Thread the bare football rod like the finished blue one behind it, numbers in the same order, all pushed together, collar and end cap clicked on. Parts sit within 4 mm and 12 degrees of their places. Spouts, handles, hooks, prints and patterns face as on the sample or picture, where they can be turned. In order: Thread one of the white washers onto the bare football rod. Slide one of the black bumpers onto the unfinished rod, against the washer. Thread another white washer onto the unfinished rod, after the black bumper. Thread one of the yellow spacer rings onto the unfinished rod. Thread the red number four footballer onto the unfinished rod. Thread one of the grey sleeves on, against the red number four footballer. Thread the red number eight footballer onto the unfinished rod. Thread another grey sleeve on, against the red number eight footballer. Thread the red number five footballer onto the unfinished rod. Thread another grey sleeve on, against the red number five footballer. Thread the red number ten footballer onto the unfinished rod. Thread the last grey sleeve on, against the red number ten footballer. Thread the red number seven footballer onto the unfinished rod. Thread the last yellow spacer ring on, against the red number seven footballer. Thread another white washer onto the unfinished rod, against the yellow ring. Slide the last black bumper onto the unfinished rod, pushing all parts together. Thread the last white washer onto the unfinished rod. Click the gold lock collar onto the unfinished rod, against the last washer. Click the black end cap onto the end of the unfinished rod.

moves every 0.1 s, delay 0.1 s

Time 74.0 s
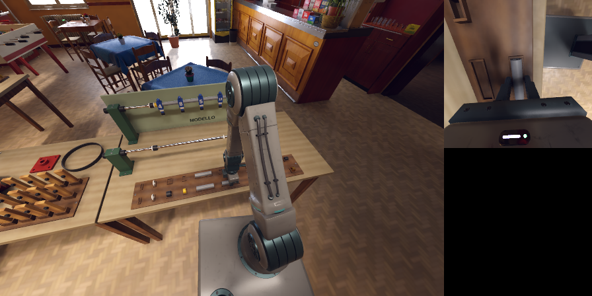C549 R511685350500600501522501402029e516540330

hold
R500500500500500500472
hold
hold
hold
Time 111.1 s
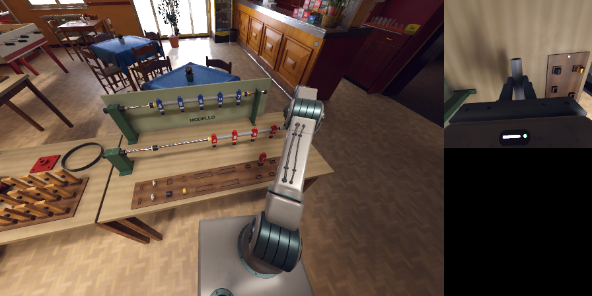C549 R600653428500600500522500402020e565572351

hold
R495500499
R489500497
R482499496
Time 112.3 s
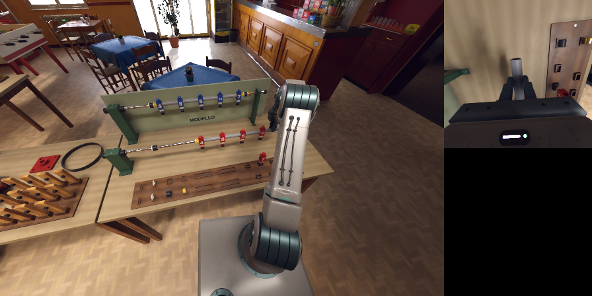C549 R574653422500600501522501402020e551557346

hold
hold
hold
hold
R501500500500500500516
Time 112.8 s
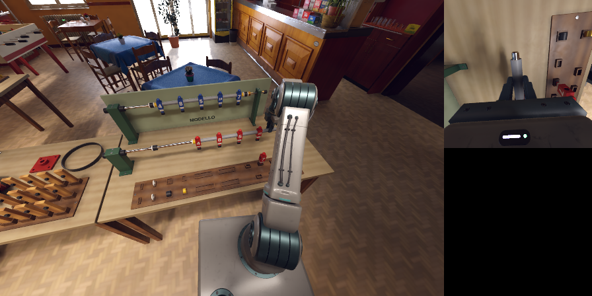C549 R572653422500600501522501402020e551556345

hold
hold
hold
R500498500
R500490500
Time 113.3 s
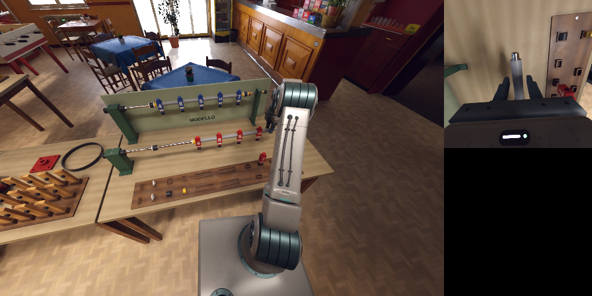C549 R572653422500600501522501402036e551556345

R499480496
R496474483
R493475468
R491487457
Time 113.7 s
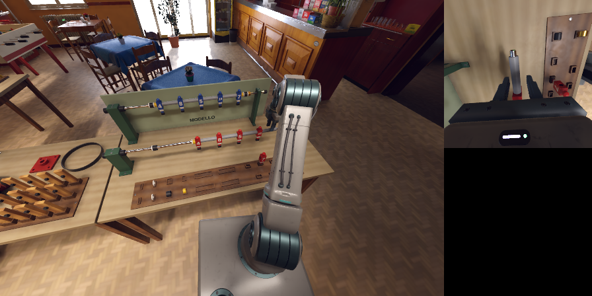C549 R571645417500600501522501402036e549547338

R488502452
R486513453
R484518455
R483521457
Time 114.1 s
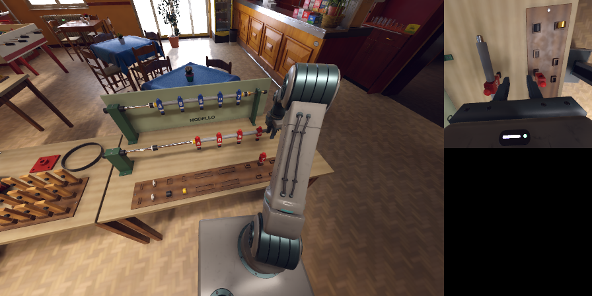C549 R566647397500600501522501402036e546536327

R483520461
R487516471
R491511481
R495505491
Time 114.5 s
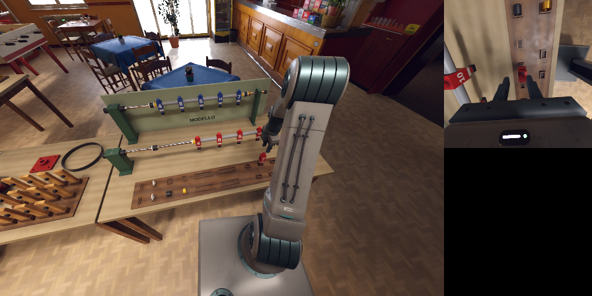C549 R559655382500600501522501402036e543533322

hold
hold
hold
R501511500
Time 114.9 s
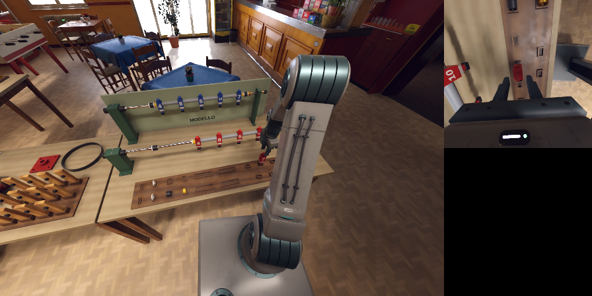C549 R558655381500600501522501402036e543533322

R500522500
R500529500
R500529500
R500523500
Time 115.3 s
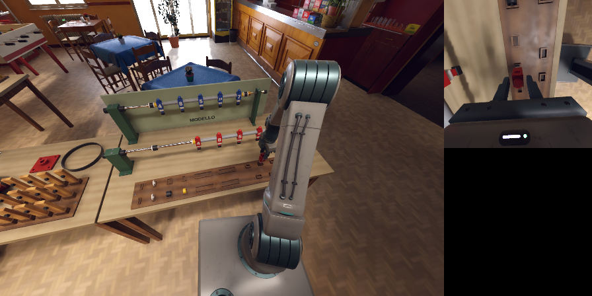C549 R558667381500600500522500402036e545538329

R500516500
R500508500
hold
hold
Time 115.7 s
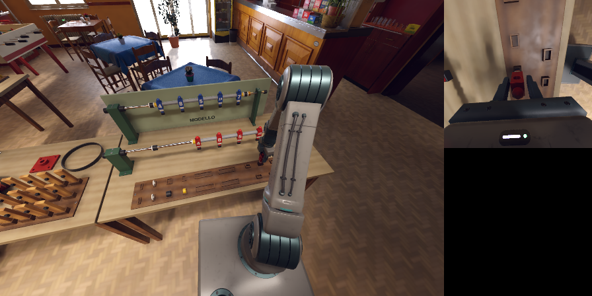C549 R558671381500600501522501402036e545540332

hold
hold
R500500500500500500464
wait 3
R500494500
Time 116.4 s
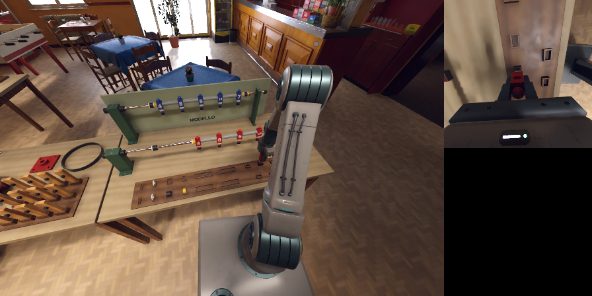C549 R558671381500600501522501402024e545540332

R500485500
R503472502
R508461505
R518461512
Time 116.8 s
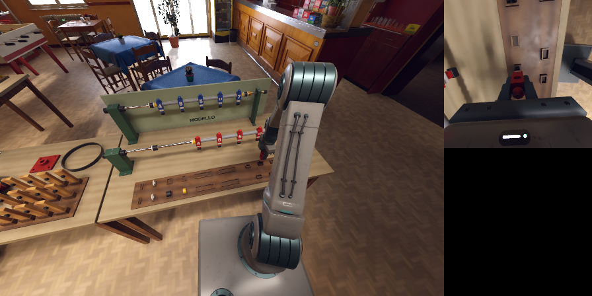C549 R559662381500600501522501402024e544535325

R530472520
R539485527e521510509
R543495530
R543500531
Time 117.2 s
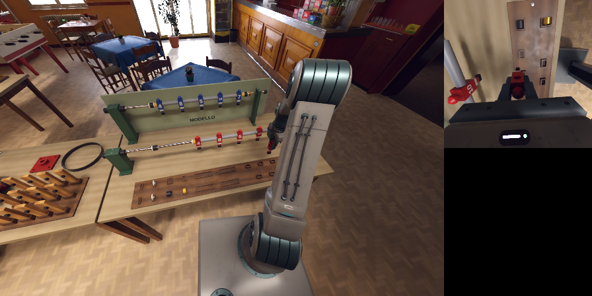C549 R573651391500600500522500402024e552538328

R541504532
R538506536500500500500
R533507540
R522507544
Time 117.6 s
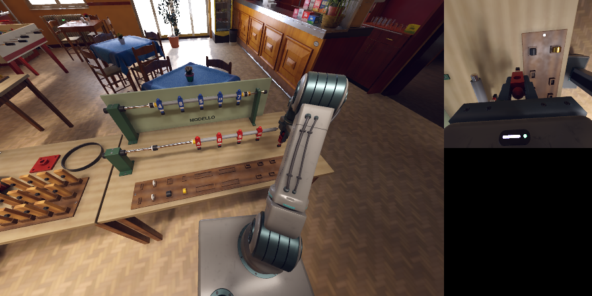C549 R590653406499600500522500402024e560551339

R509507546
R499506541
R495505530
R496502517
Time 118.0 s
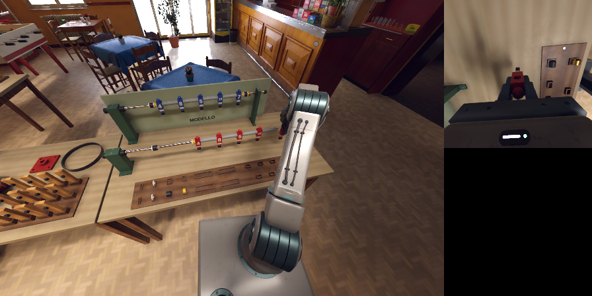C549 R594656423499600500522500402024e562566349

R498500507
hold
hold
hold
R494500498
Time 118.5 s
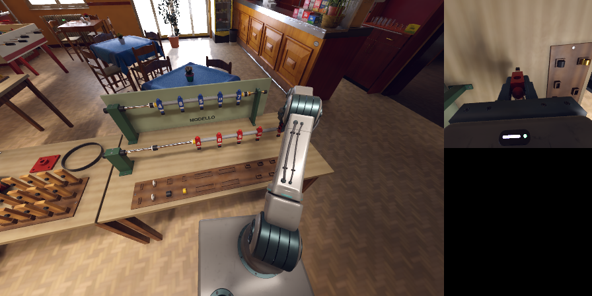C549 R593656427500600500522500402024e562568350

R488500497
R482500496
R478500495
R477499495
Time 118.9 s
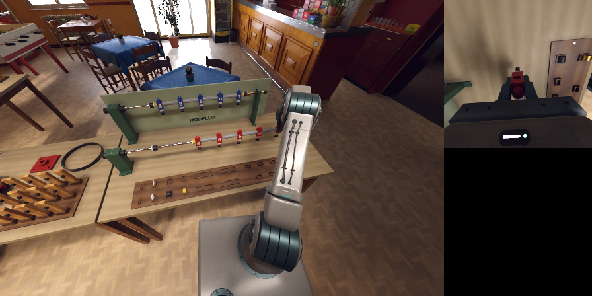C549 R587657425500600500522500402024e558564349

R478499495
R488500497
R496500499
hold
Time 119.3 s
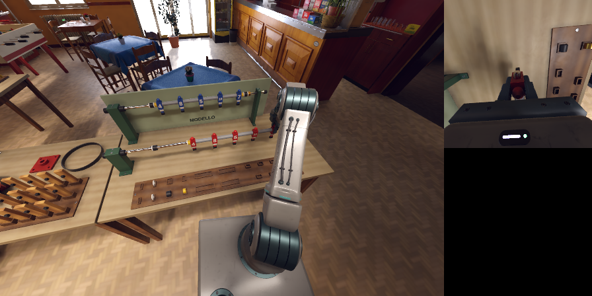C549 R580657424500600500522500402024e555561348

hold
R500500500500500500511
hold
hold
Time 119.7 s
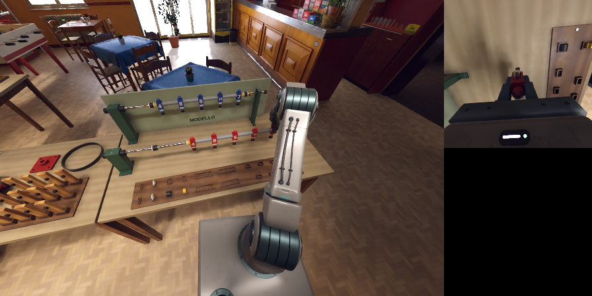C549 R580657424500600500522500402035e555561348

hold
R500498499
R498488499
R492478499
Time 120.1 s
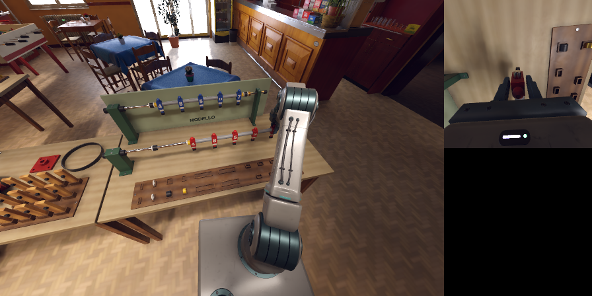C549 R580656423500600500522500402035e554560347

R477472495
R462471491
R453473487
R451476483
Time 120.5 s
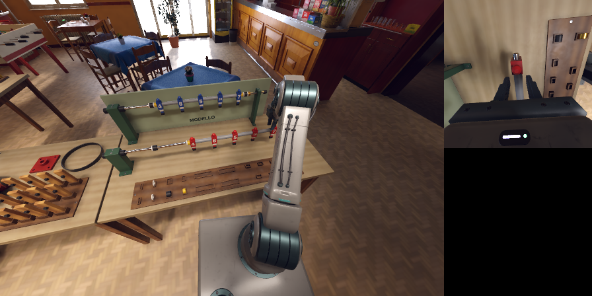C549 R568644421500600501522501402035e546550341

R452482477
R454488471
R455497467
R456505466500500500500
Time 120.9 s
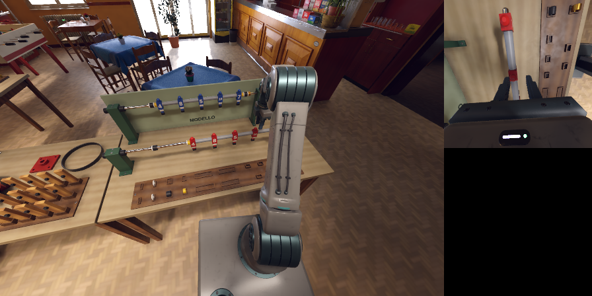C549 R547637410500600501522501402035e536538330

R457510466e486484480
R457513467
R457516468
R456517468
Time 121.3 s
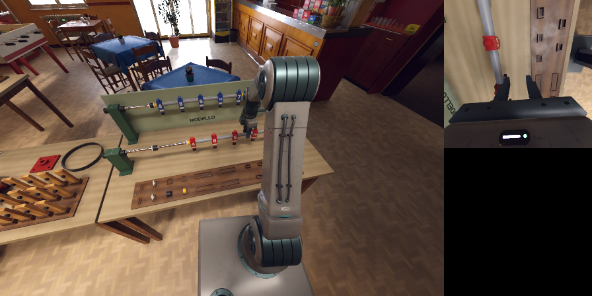C549 R528642395500600501522501402035e529533323

R456517468
R457518468
R457518469
R457518469
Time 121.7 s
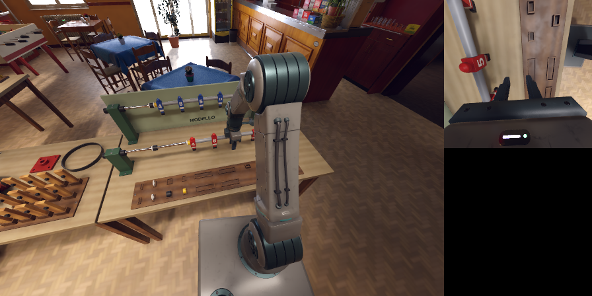C549 R509650381500600501522501402035e521531318

R458518468
R458518468
R458518468
R458518468
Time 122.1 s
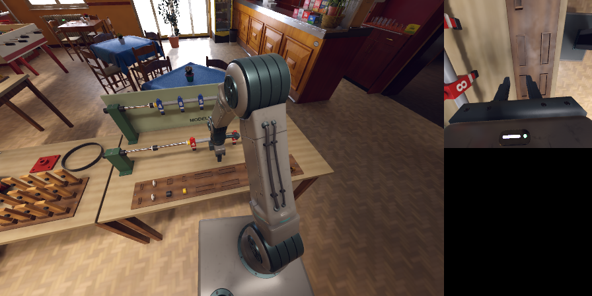C549 R490658367500600501522501402035e511532316

R458518467500500500500
R458518467
R458518467
R458518468
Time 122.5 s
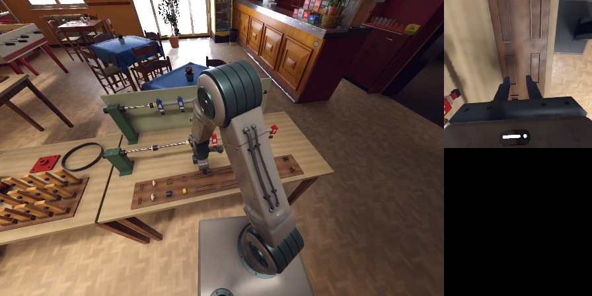C549 R471666353500600501522501402035e498535313

R460518468
R462517469e473512492
R470513476
R480508485
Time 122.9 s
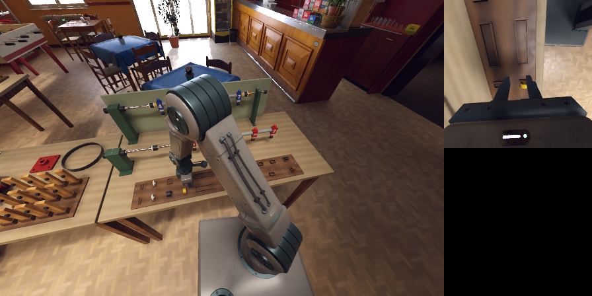C549 R454674339500600500522500402035e486540309

R491504492
hold
R500500500
hold
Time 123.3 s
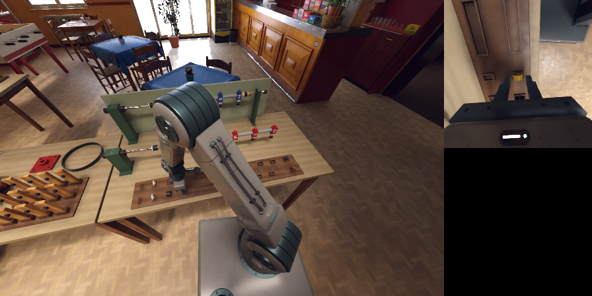C549 R451676336500600500522500402035e484541308

R500501500500500500496
R501507500
R500513500
R499516501
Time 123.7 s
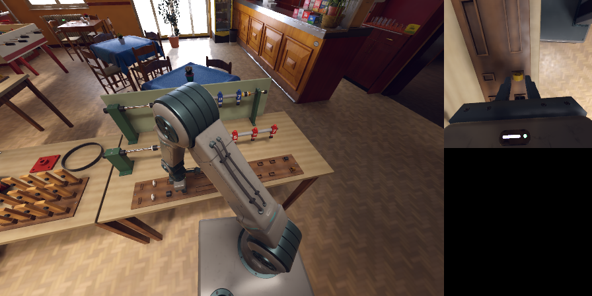C549 R451678336500600500521500402031e482542309

R500516500
R501512500
R500507500
hold
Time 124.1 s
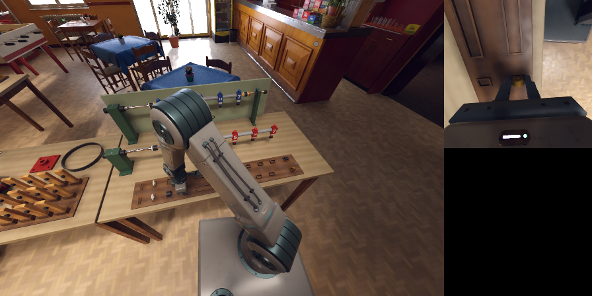C549 R450684336500600500521500402031e479546311

hold
hold
R501500500500500500470
hold
hold
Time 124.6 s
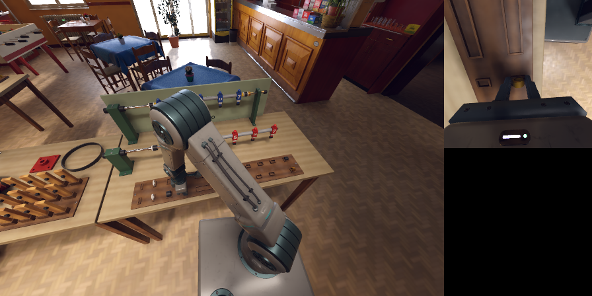C549 R450684336500600500521500402023e479546311

hold
R500494500
R501484500
R509474504
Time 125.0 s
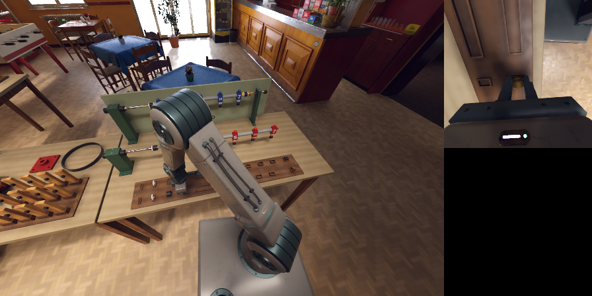C549 R451681336500600500521500402023e481544310

R523468510
R535470517
R543477520
R546484521
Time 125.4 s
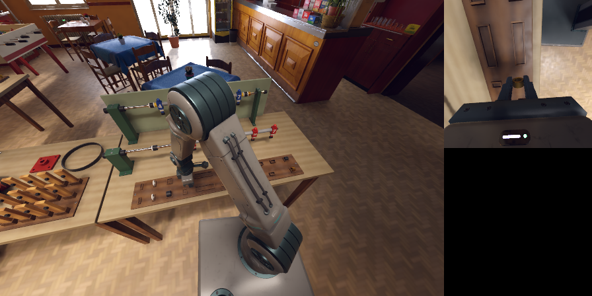C549 R464669343499600500522501402023e495535309

R547488522
R549492523
R549495523
R548496523
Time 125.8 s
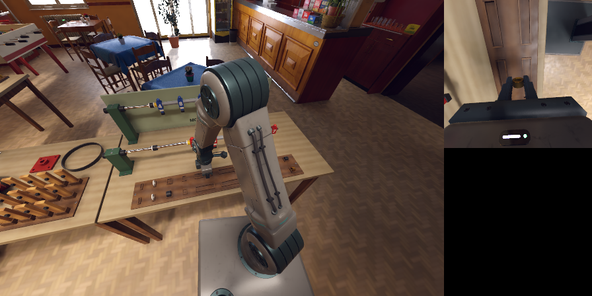C549 R485665353499600500522501402023e508531313

R549497523e530498512
R549498523
R549497523
R549497522
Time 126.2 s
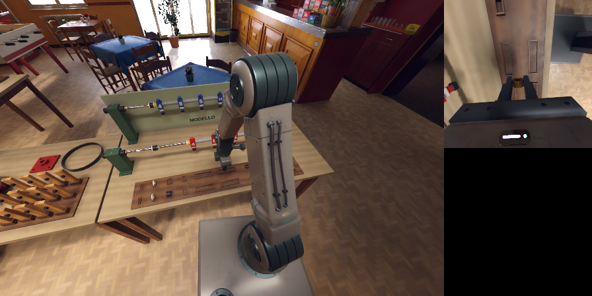C549 R507664363500600500522501402023e520531318

R549497521500500500500
R549497521
R549496521
R550496522
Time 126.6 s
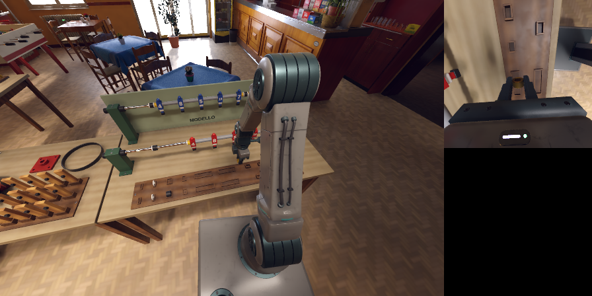C549 R529662372499600500522501402023e531532321

R550496522
R549496522
R549495522
R549495522
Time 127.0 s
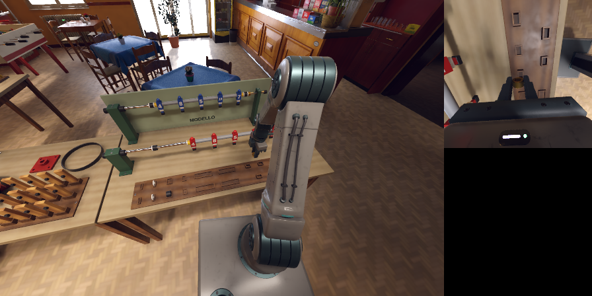C549 R550660382500600500522500402023e542535325

R549496523
R548495524
R547495525e527515511
R546495527e527517512
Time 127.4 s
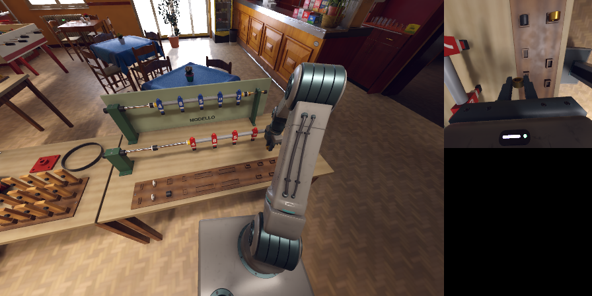C549 R572658392500600500522500402023e553540330

R546495529e523520514
R541495533
R536495538
R526496544
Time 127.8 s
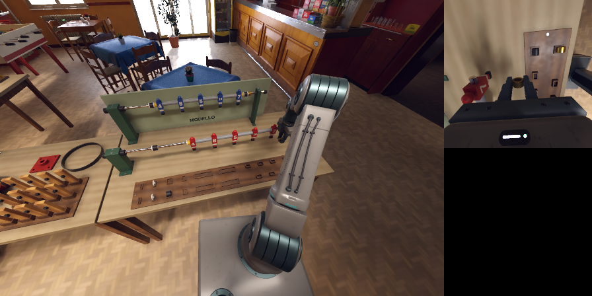C549 R590655407500600500522500402023e562551338

R512496548
R501496543
R496497531
R496498518
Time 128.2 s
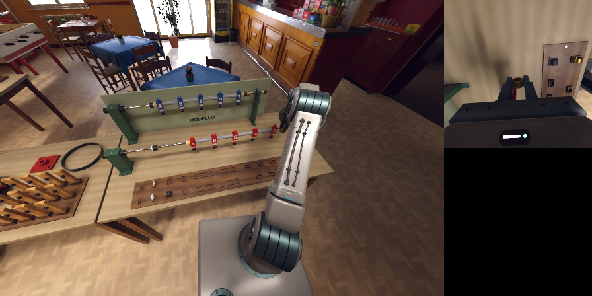C549 R592654424500600500521500402023e563564347

hold
R499500502
hold
hold
R495500499
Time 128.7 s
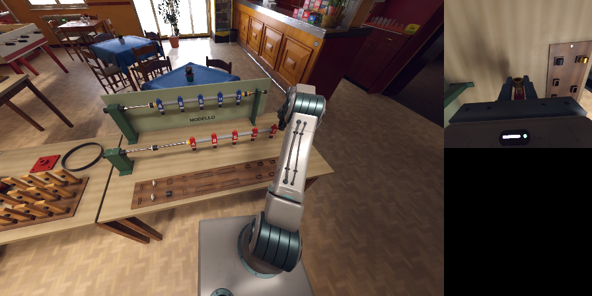C549 R592654426500600501522501402023e563566348

R491499498
R488499497
R487500496
R485500496
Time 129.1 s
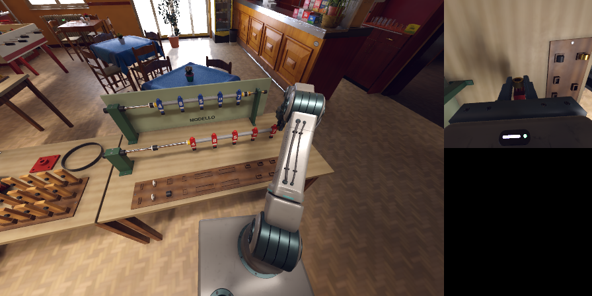C549 R588654425500600501521501402023e560563347

R484500497
R490500498
R497500499
R500500500500500501500
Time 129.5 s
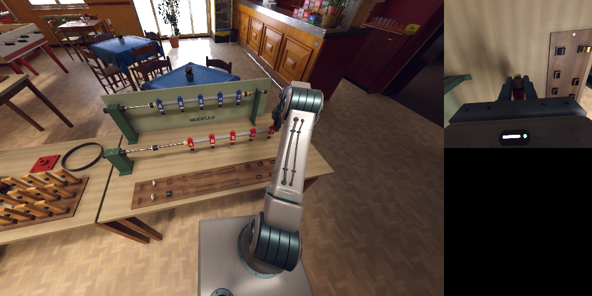C549 R583654424500600501521501402023e558561347

hold
R500500500500500500510
hold
hold
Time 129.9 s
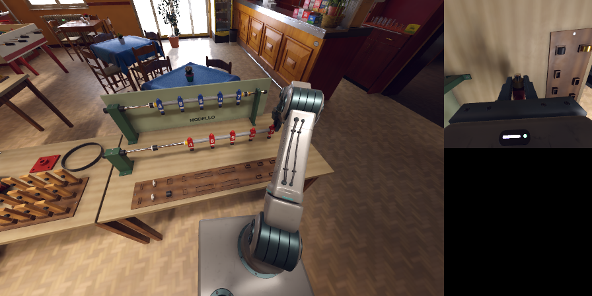C549 R583654424499600501521501402033e558561347

hold
R500498500
R499488500
R496477499
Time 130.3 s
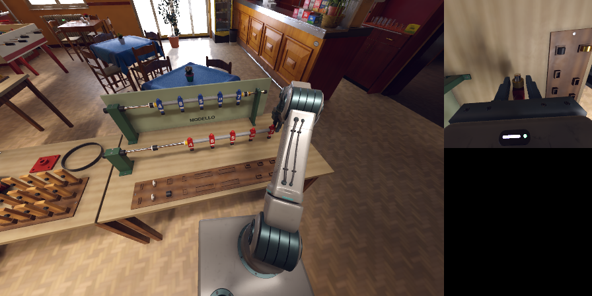C549 R583653424499600500521501402033e558560346

R483468496
R468466493
R456473488
R451483483
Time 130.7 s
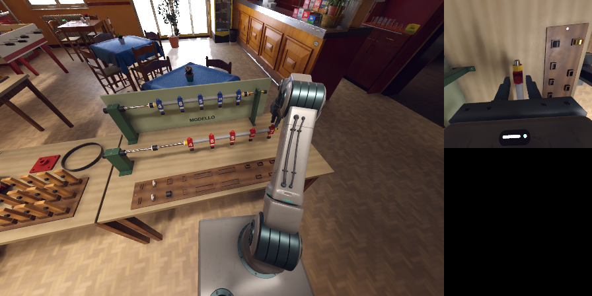C549 R573640422500600501522501402033e550550341

R450492478
R450498475
R451503473
R452506473e482483482
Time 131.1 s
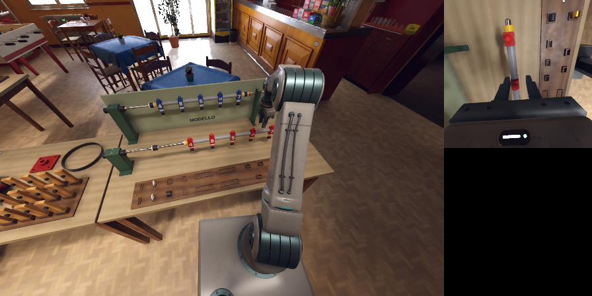C549 R551637412500600501522501402033e540540332

R452508473e483486484
R452510473e482488486
R452511473
R452512474
